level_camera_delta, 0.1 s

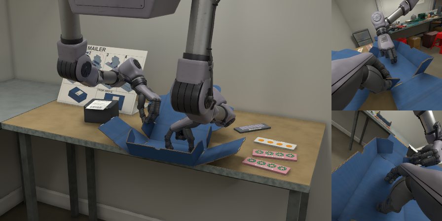R 57 598 1344, 0 100 1, -86 0 51, 64, tips 15 7 125, 24 87 125, 5 87 125, -11 40 66, -27 38 59. L -66 536 1477, -11 92 -37, -90 7 44, 0, tips 15 -39 124, 21 -51 125, 5 -52 125, -11 -40 63, -27 -38 57. Base. Camera 1415, 0 32 95, 100 -1 0

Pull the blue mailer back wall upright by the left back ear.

R500507497500500501502t500497499i500500500m500498500r500500500l500500500 L510501496504490511500t503478490i499511495m500513493r500500497l500500498 B500500500
